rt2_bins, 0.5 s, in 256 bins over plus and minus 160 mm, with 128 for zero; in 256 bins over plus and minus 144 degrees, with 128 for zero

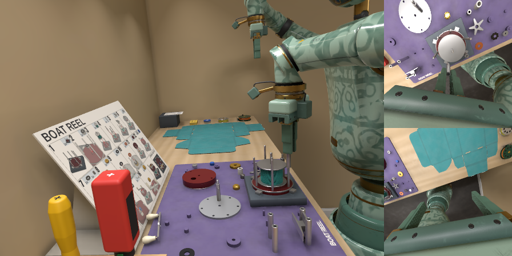R 391 -238 371, 0 0 -100, 0 -100 0, 110. L 348 295 144, 0 0 -100, -56 -83 0, 10. Base. Camera 446 907 358, 21 -95 -24, -98 -19 -10

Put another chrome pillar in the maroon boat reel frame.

0 128 128 128 128 128 128 0 128 128 91 128 128 128 255 128 128 128
